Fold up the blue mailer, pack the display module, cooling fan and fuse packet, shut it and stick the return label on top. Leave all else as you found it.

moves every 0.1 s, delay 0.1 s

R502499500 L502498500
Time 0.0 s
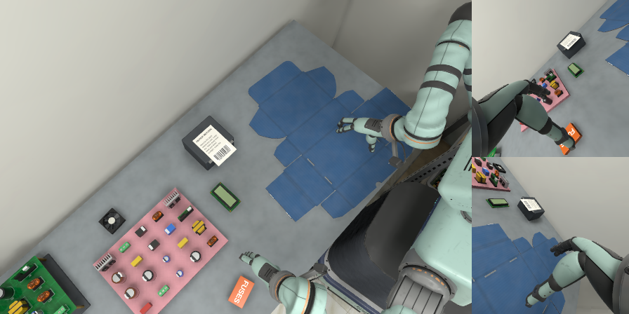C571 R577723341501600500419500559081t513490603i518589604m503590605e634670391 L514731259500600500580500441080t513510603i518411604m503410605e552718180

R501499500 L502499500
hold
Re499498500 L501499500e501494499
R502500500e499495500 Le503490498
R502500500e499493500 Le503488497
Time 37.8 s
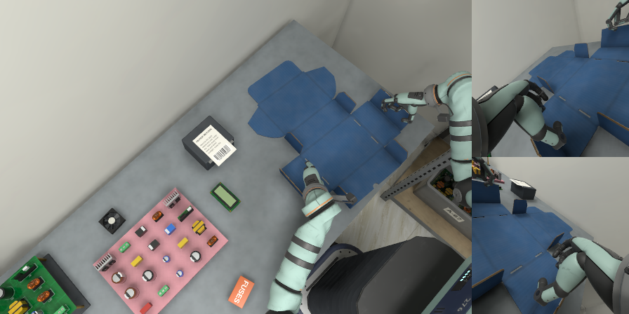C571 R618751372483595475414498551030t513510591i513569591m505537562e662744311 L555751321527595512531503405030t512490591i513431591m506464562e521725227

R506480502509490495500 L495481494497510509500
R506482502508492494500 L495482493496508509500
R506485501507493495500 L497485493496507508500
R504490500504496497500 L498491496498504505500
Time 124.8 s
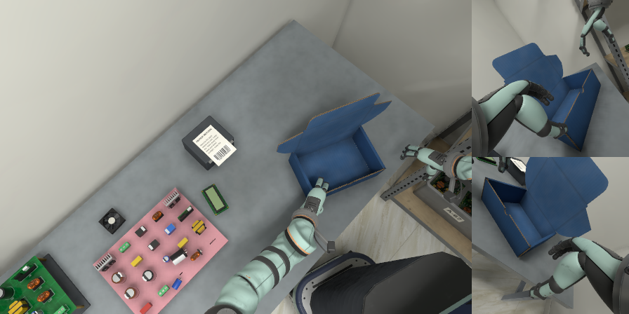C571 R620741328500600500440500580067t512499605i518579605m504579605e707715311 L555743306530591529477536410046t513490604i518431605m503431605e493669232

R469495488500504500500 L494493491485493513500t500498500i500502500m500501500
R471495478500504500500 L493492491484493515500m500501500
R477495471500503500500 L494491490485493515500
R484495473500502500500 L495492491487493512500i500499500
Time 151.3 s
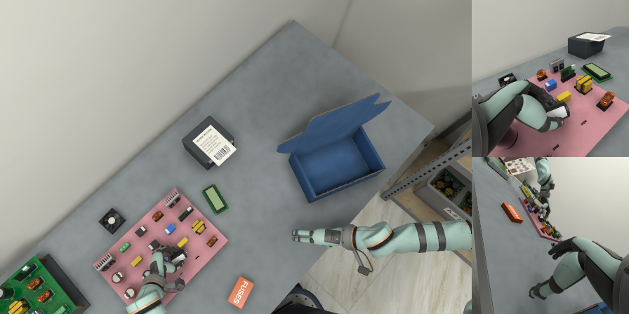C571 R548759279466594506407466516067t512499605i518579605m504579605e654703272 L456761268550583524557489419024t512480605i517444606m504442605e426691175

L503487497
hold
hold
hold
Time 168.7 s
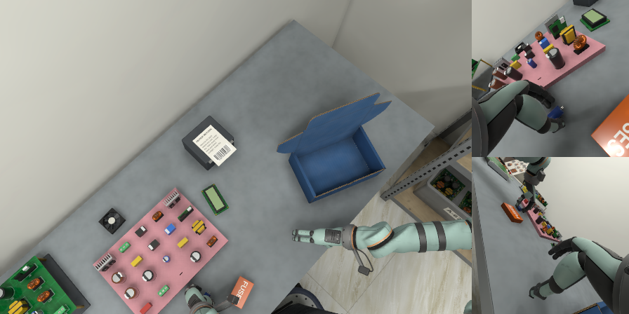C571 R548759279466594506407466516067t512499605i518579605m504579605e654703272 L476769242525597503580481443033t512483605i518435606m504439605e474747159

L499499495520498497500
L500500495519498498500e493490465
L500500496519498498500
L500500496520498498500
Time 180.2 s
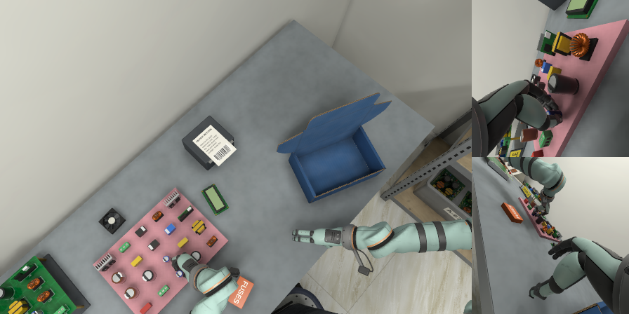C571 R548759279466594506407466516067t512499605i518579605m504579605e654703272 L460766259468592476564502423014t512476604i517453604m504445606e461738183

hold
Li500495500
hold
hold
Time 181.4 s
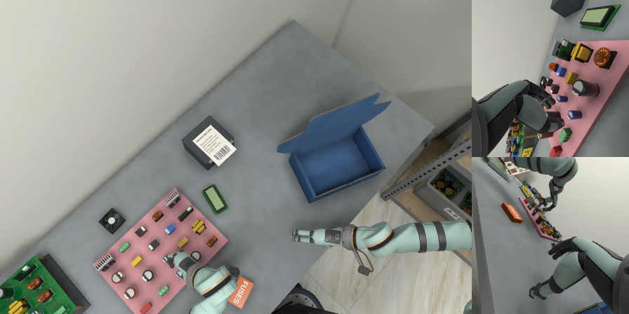C571 R548759279466594506407466516067t512499605i518579605m504579605e654703272 L460749259468592477564502423029t512481604i517440605m504439605e466739188

L500482499
L500492499
hold
hold
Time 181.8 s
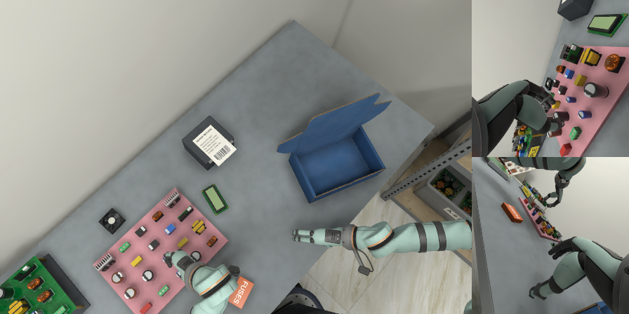C571 R548759279466594506407466516067t512499605i518579605m504579605e654703272 L460744259468592476564502423029t512481604i517440605m504439605e468739190

R490496492499501498500 L499489501503504494500
R478494484498504496500 L497479503507508488500
R466490476498507493500 L495473504509512484500e482491498
R456487470497508491500e449542510 L494470505510514482500
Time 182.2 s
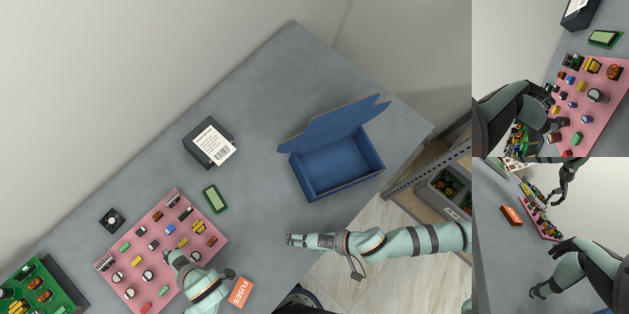C571 R539757273473596506407472523067t512499605i518579605m504579605e646712273 L460737261481597487555500416029t512481604i517440605m504439605e464737189

R451486467497509491500e434543509 L494472505510512483500
R451487467497510491500e423540503 L496478503508509486500
R452487467497510491500 L498487501504505492500
R452487467498509490500
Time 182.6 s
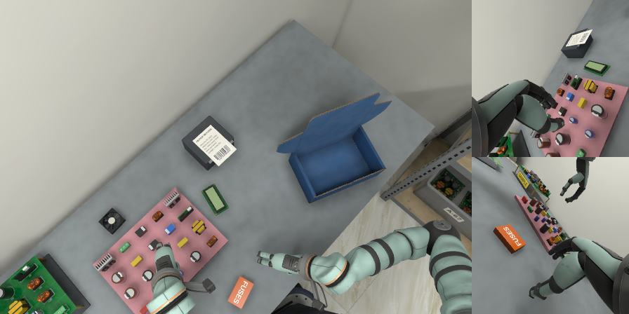C571 R518752259487599503408487537067t512499605i518579605m504579605e613730275 L458728264500600499542500409029t512481604i517440605m504439605e459734189

R453487467498509490500
R456492469497509492500
R471510478498506495500e460504482
R487527489e490502494
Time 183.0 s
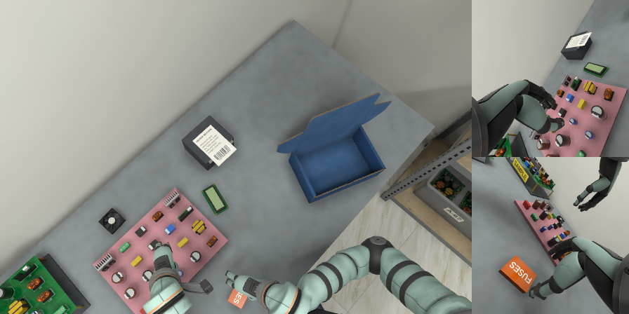C571 R500752246500600500412500548067t513499605i518579605m504579605e584735265 L458728264500600500542500409029t512481604i517440605m504439605e459734189

R498531497500501500500e505503499
R502525500500500500500
R502514500
hold
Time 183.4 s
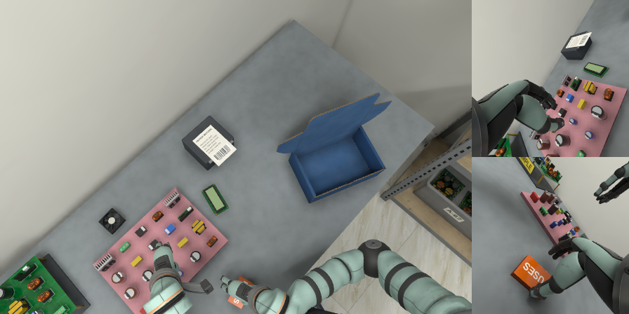C571 R499763245500600500413501549067t512499605i518579605m504579605e585736265 L458728264500600499543500409029t512481604i517440605m504439605e459734189

R501499500
hold
hold
hold
L502498500
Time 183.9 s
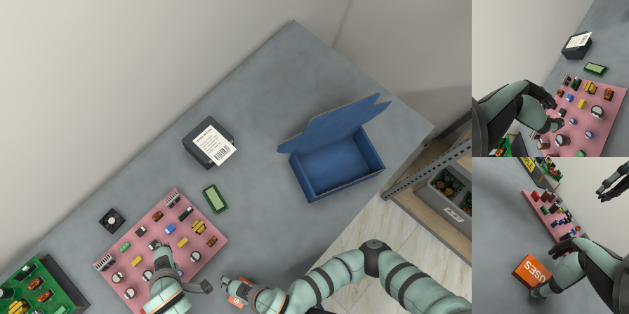C571 R499763246500600500413500549067t512499605i518579605m504579605e586736265 L458728264500600499543500410029t512481604i517440605m504439605e459734189

R501498500 L503498500
hold
hold
hold
R504507498t500504500i500493501m500495500
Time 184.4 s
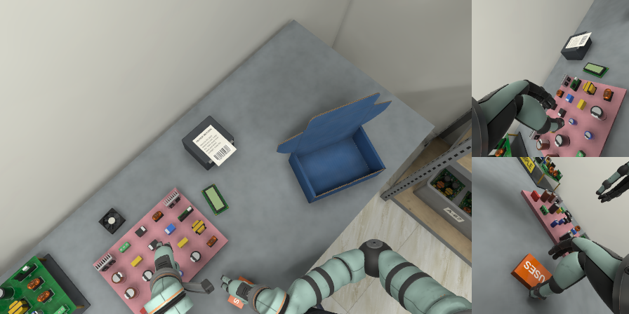C571 R499763246500600500413500549067t512499605i518579605m504579605e586736265 L459728264500600499543500410029t512481604i517440605m504439605e459734190

R507514497500499500500
R505514498i500494500m500495500
R502512499t500503500i500496500m500495500
R501506500t500504500i500496500m500495500
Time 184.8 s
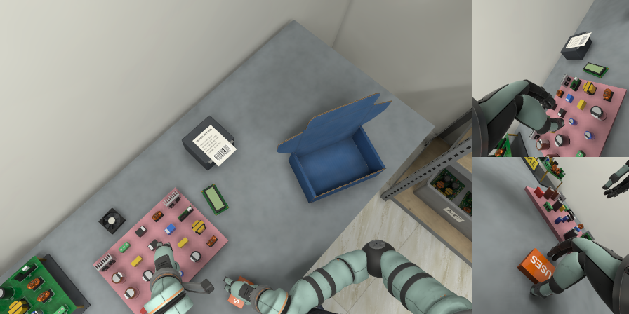C571 R501769245500600500412501548057t513503605i518572605m504574605e588737265 L459728264500600499543500409029t512481604i517440605m504439605e459734190

Ri500495500m500495500
Rt500503500i500495500m500495500
R501499499t500504500i500495500m500495500
Ri500495500m500495500
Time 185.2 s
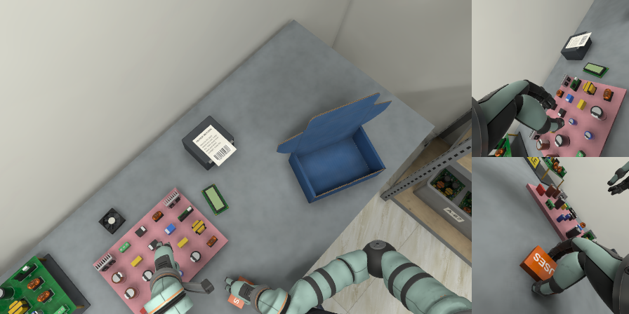C571 R501770245500600500412501548048t513507605i518567606m504568605e589737265 L459728264500600499543500410029t512481604i517440605m504439605e459734190

Rt500504500i500494500m500495500
Rt500499500i500499500m500495500
Rm500497500
Rt500505499i500497499m500499499
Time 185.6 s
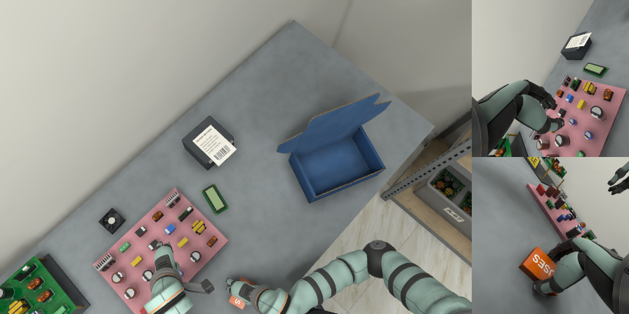C571 R501770245500600500412501548043t513507605i518563606m504563606e589737265 L459728264500600499543500409029t512481604i517440605m504439605e459734190

Rt500510499i499494499m500499499
R501497500t501513499i499492499m500498499
R501494500m500497499
R501485499t501512499i500491498m500495499
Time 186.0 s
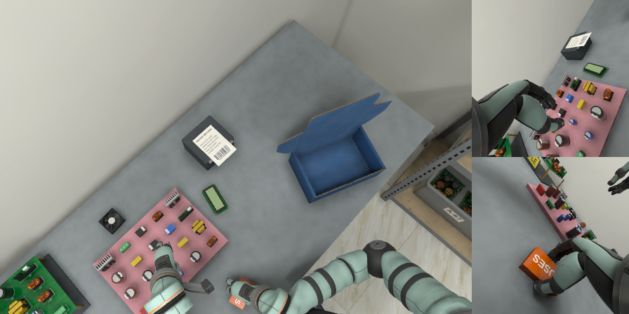C571 R501770245500600500412501548041t513509604i518562605m504563605e589737265 L459728264500600499543500410029t512481604i517440605m504439605e459734190

R501473499
R500460500e489495502
R501451501e485493503
R507451508e490493505
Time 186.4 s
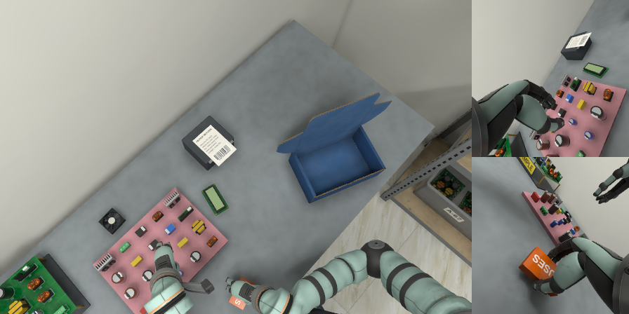C571 R501756245500600499412500548040t513509604i518561605m504562605e584736265 L459728264500600499543500409029t512481604i517440605m504439605e459734189

R514457519501499500500
R523471533
R531487544500498500500
R534495548500498500500
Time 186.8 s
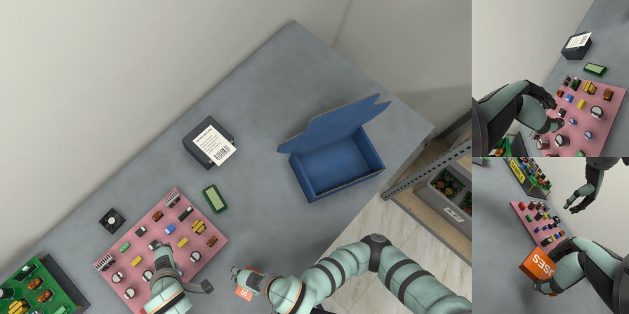C571 R508741256500600500411500546040t513509604i518561605m504562605e592732272 L458728264500600500543500409029t512481604i517440605m504439605e459734189

R535496549500498500500
R534497548
R531497544501499500500
R524497534501498500500e529491503
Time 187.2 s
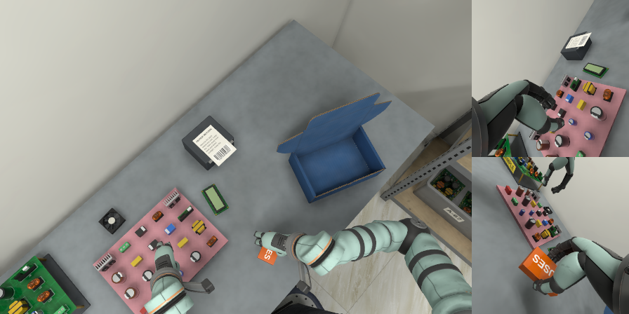C571 R523740278499600500410500544040t513509604i518561605m504562605e613726278 L459728264500600499543500409029t512481604i517440605m504439605e459734189

R517497524
R508498512
hold
R500499499
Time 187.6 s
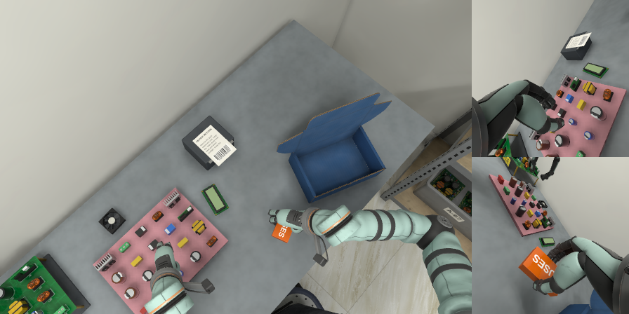C571 R529739287499600500409499542040t513509604i518561605m504562605e618724279 L459728264500600499543500410029t512481604i517440605m504439605e459734189

hold
hold
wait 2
R500499498
hold
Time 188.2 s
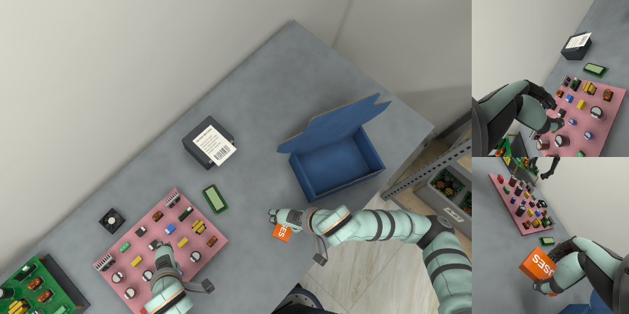C571 R529740287500600500409500542040t513509604i518561605m504562605e618725278 L459728264500600499543499409029t512481604i517440605m504439605e459734189

hold
R500498499
hold
B502497497
B507488489
B513475478
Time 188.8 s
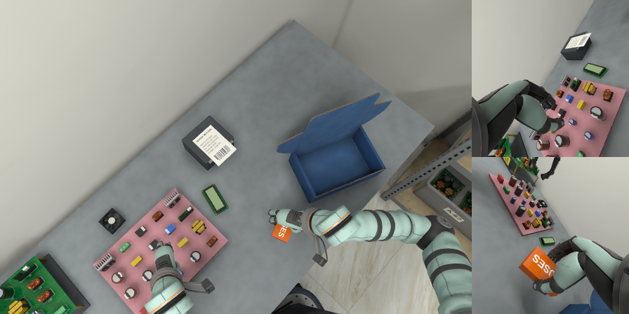C571 R530739287500600500410500543040t513509604i518561605m504562605e621725280 L459728265500600500542500409029t512481604i517440605m504439605e460734193

R504500504499500500500 B519464468
B523455461
B526450457
B526449455
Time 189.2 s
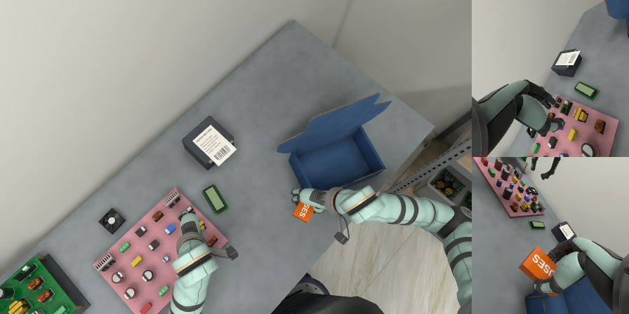C571 R552740307500600500415500552040t513509604i518561605m504562605e643724290 L480729292500600499532499405029t512481604i517440605m504439605e474734222

B524453458
R499497495 L499497495501500500500 B521459464
B516469472
Rt500512499i500492499 L497498496 B510481483
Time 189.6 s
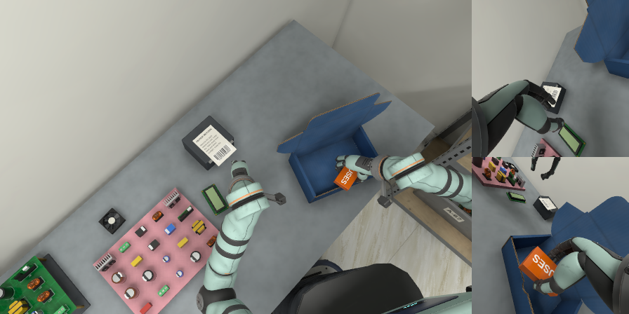C571 R580740325500600500422500562040t513509604i518561605m504562605e666724296 L507728319499600500521500402029t512481604i517440605m504439605e490734247

hold
hold
hold
hold
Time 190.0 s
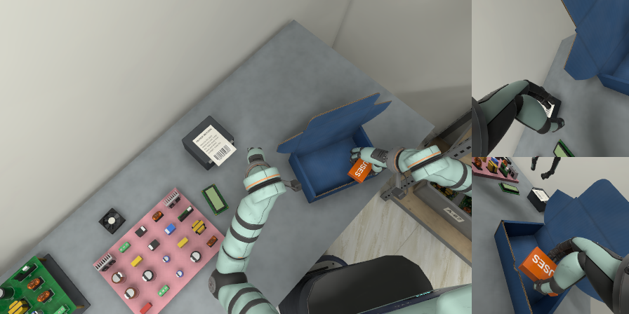C571 R583739326500600500423500563040t512509604i518561605m504562605e668724297 L510728322500600500519500402029t512481604i517440605m504439605e492734249

hold
hold
hold
hold
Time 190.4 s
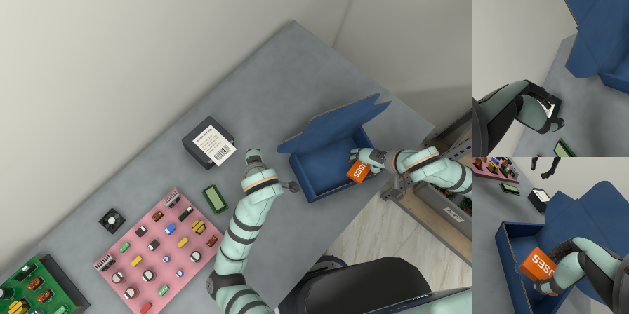C571 R584740327500600500423500564040t512509604i518561605m504562605e668724297 L510728322500600500519500402029t512481604i517440605m504439605e492734250

hold
R510497503500502500500 L493503496500508500500t500505500i500495500m500496500
R524496510500505500500 L487508494500516500500t500510500i500490500m500490500
R537495516500508500500 L482510492500521500500t500515500i500485500m500486500
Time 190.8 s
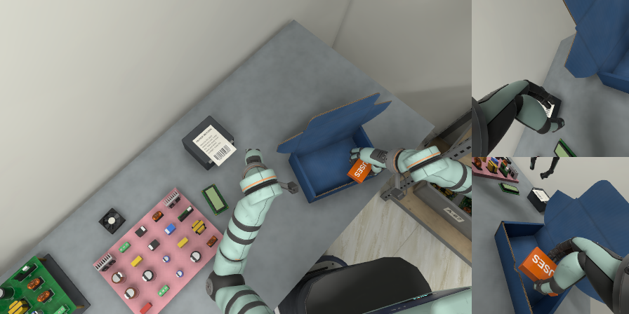C571 R587739328500600500424500565040t512509604i518561605m504562605e672723295 L508730321500600500510500401033t512483604i517438605m504437605e488734246

R548495520500510500500e533490485 L479512491500525500500t500513500i500488500m500488500
R552494521501510500500e533489481 L477513491501527500500
R553493522501510499500e531486482 L477513491501527500500
R553493523500511499500e528485483 L478513491500527500500
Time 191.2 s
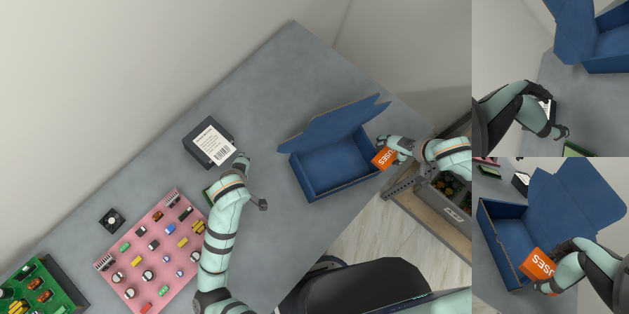C571 R608737338499600500434500575040t512509604i518561605m504562605e687717288 L499736318500600500472500404060t512497604i517424605m504424605e482734237

R550495522500511499500e523487484 L477514491500527500500
R539496517501508499500 L477514491500526500500
R526496511501505500500 L477514491500526500500e493494500
R513497504500503500500 L478516491500527500500e494494504
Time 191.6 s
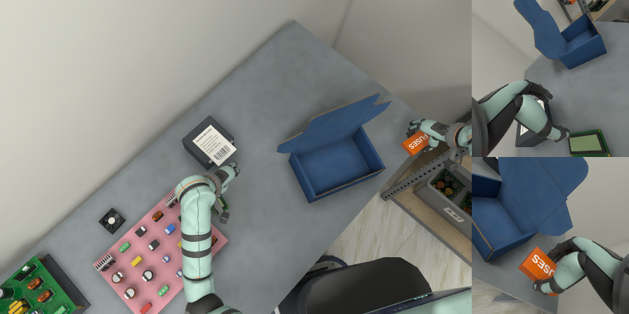C571 R627736346500600500445500584040t512509604i518561605m504562605e695713282 L489742314500600500436500423062t512498604i517424605m504424605e478732234

R504498500 L479520491500525501500e495495505
L486528494500517501500e503502503
L493534497500508500500e512509501
L498532498500503501500
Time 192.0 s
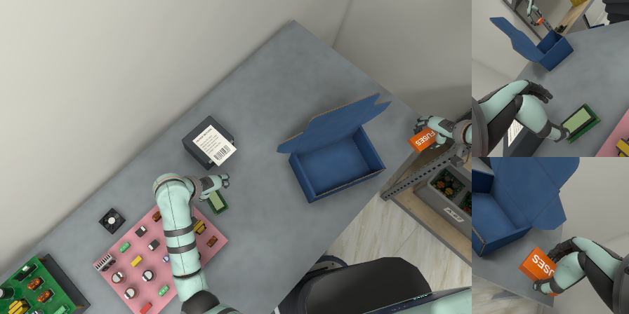C571 R629735347500600500447500585040t512509604i518561605m504562605e696713281 L482752312501600500416501445062t512498604i517424605m504424605e477731235

L501524498
L501512499
L500503499
hold
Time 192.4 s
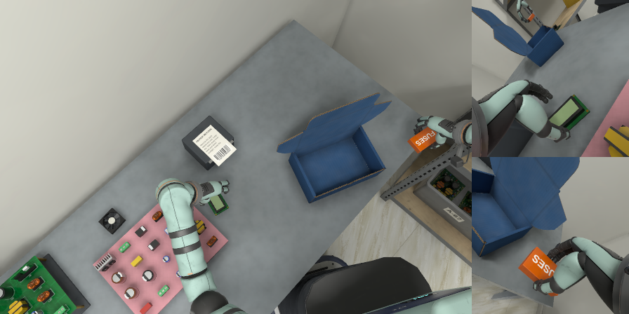C571 R629735347500600500447500585040t512509604i518561605m504562605e696713281 L481763311500600500415500448062t512498604i517424605m504424605e482735235

hold
hold
hold
L499498499
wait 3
R501499500 L501507499t501494500i500506500m500505500
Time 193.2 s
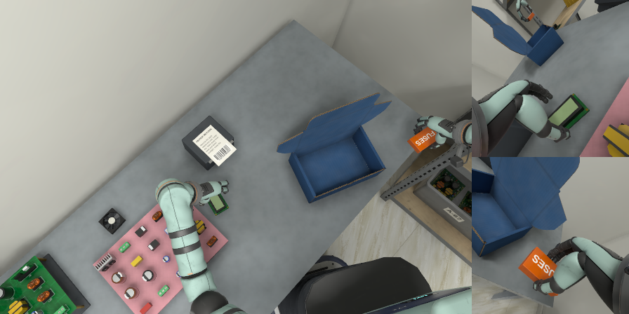C571 R629735347500600500447500585040t512509604i518561605m504562605e696713281 L481763311500600500415500447062t512498604i517424605m504424605e482735235

R502499501t502512499 L502516499
R501499500 L502515500t500494500i500506500m500505500
L501510499t500495500i500505500m500505500
L500504499t500495500i500505500m500505500
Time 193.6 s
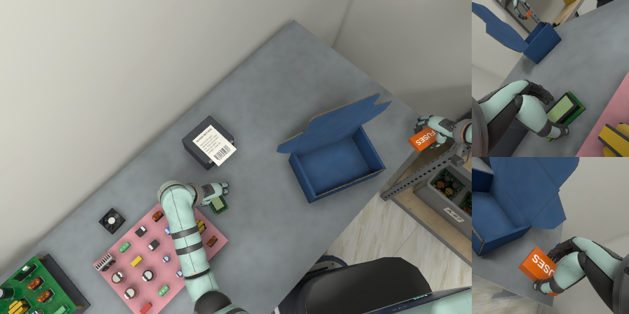C571 R630736348500600500447500585040t513509604i518561605m504562605e696713281 L481769312500600500415500447050t513492604i517430605m504429605e484737235

Lt500495500i500505500m500505500
L500499499t500496500i500505500m500505500
Lt500496500i500505500m500505500
Lt500496500i500505500m500505500
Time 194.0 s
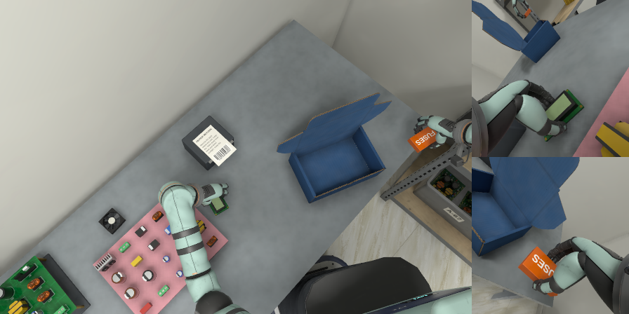C571 R630736348500600500447500585040t513509605i518561605m504562605e696713281 L481770312500600500415500447039t513487604i517436605m504435605e484737235

Lt500496500i500504500m500499500
Lt500501500i500504500
Lt500498500i500501500m500501500
Lt500494499i500504499m500503499
Lt501489498i500506498m500505499
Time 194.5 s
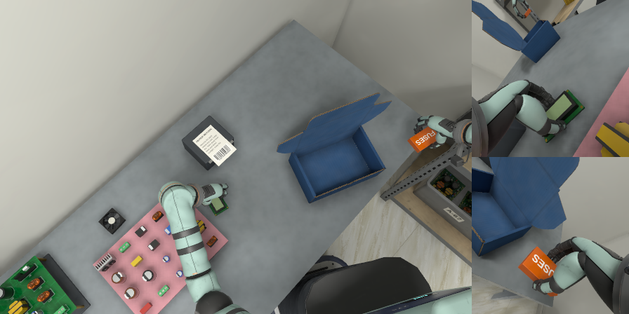C571 R630736348500600500447500585040t513509605i518561605m504562605e696713281 L481770312500600500415500447035t513486604i517439605m504437605e484737235

Rt500513499m500497500 L500497499t501489498
L500493499i500507499m500503500
L500481499e495496503
L500468499i500508499e490492503
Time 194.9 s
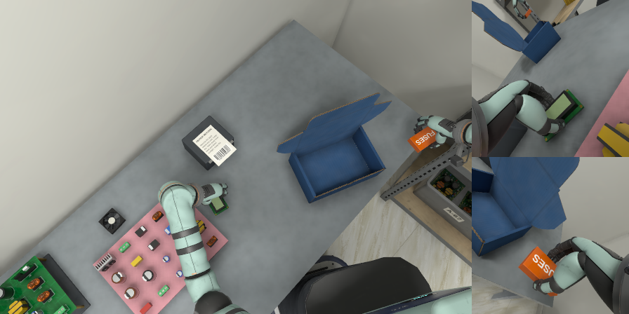C571 R630736348500600500447500585040t513509605i518562606m504563606e696713281 L481766312500600500415500447032t513484604i518440605m504439605e483736235

L500456499e483486504
L503449499e479481505
L515453501500501499500e484483507
L531463503500502499500e492489510
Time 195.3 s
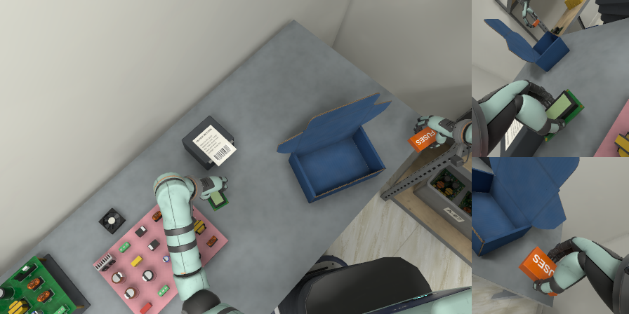C571 R630736348500600500447500585040t513509605i518562606m504563606e696713281 L484747312500600500415500448032t513484604i518440605m504439605e476729236

L546478504500503499500e504499512
L556492506500503499500e515507514
L559498507500503500500e521509517
L560499508500503500500e524509519
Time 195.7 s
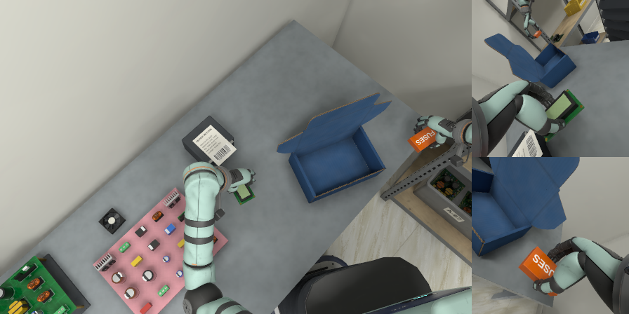C571 R630736348500600500447500585040t513509605i518562606m504563606e696713281 L507741315499600500412500452032t513484604i518440605m504439605e481731242

L559499510500503499500e527507522
L558499513500503499500e530505524
L557499516500503499500e532502526
L556499518501503499500e535500527
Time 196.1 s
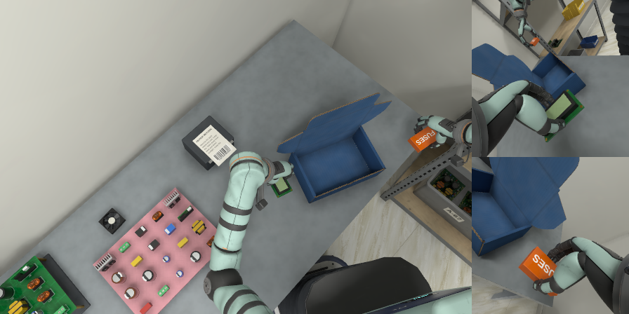C571 R630736348500600500447500585040t513509605i518562606m504563606e695713281 L533742321500600499410500456032t513484604i518440605m504439605e493733253

L556499520501504499500e536497527
L556498521501503500500e528489529
L554498520501503500500e518481530
L551499519501503499500e511476530
